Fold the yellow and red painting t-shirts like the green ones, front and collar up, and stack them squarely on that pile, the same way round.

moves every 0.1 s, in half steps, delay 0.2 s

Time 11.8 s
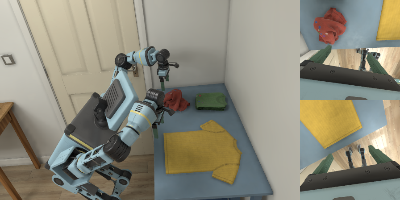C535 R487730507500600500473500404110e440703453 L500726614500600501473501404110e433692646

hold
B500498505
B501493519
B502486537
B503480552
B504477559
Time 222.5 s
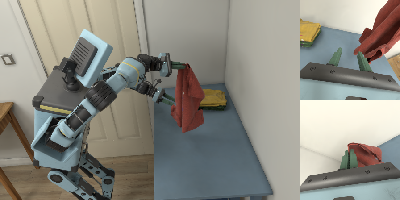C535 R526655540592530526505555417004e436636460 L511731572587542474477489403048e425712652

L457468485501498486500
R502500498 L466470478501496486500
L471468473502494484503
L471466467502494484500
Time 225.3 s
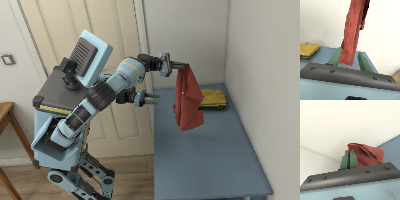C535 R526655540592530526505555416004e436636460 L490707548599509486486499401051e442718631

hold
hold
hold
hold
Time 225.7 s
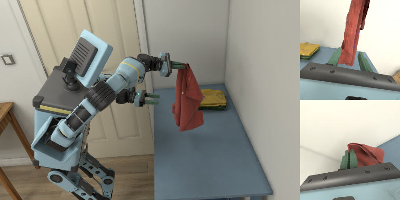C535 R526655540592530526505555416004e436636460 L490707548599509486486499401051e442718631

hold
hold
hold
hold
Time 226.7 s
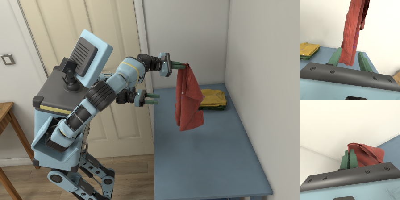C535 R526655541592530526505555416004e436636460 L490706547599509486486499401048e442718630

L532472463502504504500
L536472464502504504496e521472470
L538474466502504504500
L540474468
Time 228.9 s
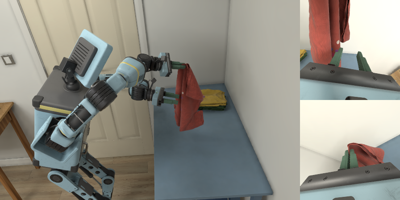C535 R526655540592530526505555416004e436636460 L517695526597517482482500402044e454708608

L523516496500504500500
L528512497
L530508499500504500503
L526502505500508500500
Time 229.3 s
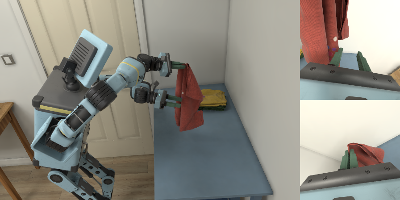C535 R526655540592530526505555416004e436636460 L520698524597518481480500402044e454710607

L521498512500510500500e497490526
L516494518500510500500
L512488519500510500500
L507478511500512500500
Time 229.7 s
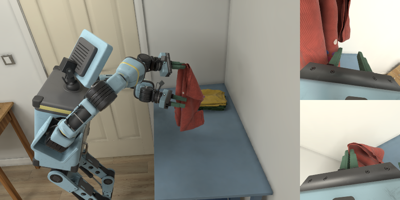C535 R526655540592530526505555416004e436636460 L526699525595518476475500403047e453709610

L506472505500510500500
L506470503500508500500
L506472501500506500500
L504480498
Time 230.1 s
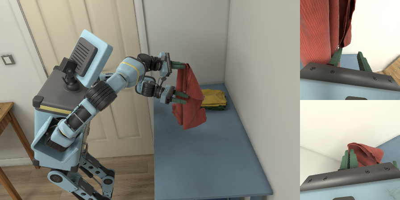C535 R526655541592530526505555416004e436636460 L528695527593518468468500405047e453706615

L502486498
hold
hold
hold
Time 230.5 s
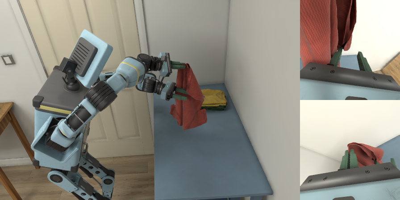C535 R526655540592530526505555416004e436636460 L529690527592518466465500406047e453704615

hold
hold
hold
hold
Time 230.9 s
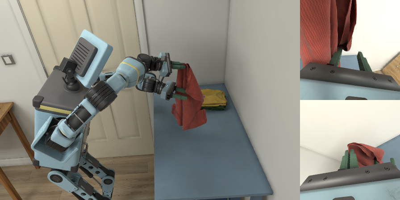C535 R526655541592530526505555416004e436636460 L529690528592518466465500406047e453703615

hold
hold
hold
hold
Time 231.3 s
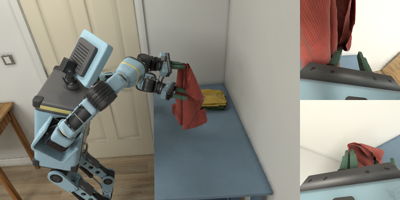C535 R526655540592530526505555416004e436636460 L529690527592518466465500406047e453703615

hold
hold
hold
hold
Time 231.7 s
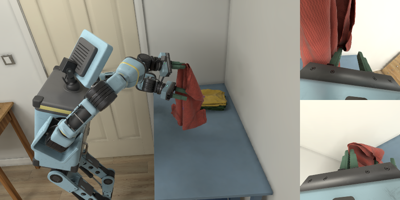C535 R526655540592530526505555416004e436636460 L529690527592518466465500406047e453704615

hold
hold
hold
hold
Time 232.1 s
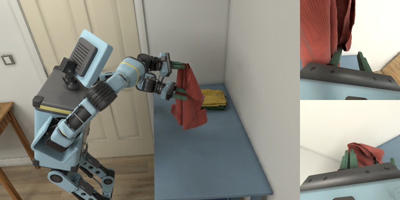C535 R526655540592530526505555416004e436636460 L529690527592518466465500406047e453704615

hold
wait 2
L500506500
L500512500
L502518502
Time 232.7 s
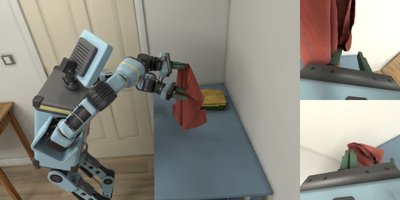C535 R526655540592530526505555416004e436636460 L529690527592518466465500406047e453703615

L502518504e495506508
L503516506e495504508
L505512511498500500503e495506508
L506510517498498500500e497506512
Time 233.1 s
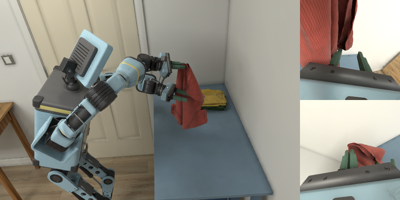C535 R526655540592530526505555416004e436636460 L529693528592518466465500406047e452705616

L508500521500496498500
L508490515500496498500
L507482507
L508482501498498498500
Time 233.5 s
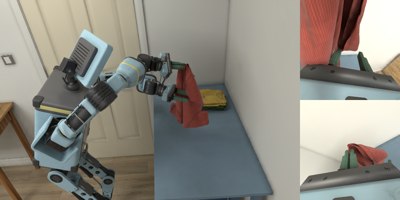C535 R526656541592531526505554416004e436637460 L531695531593517467467500406050e451706618

L506480499498498496503
L504484498500498496503
L502488498500500498497
hold
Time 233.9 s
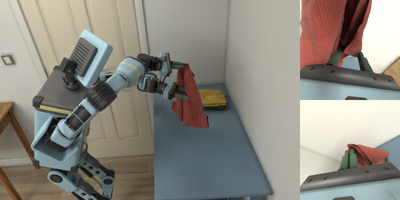C535 R526655540592530526505555416004e436636460 L532691532594515469468500405053e452705617

hold
hold
hold
hold
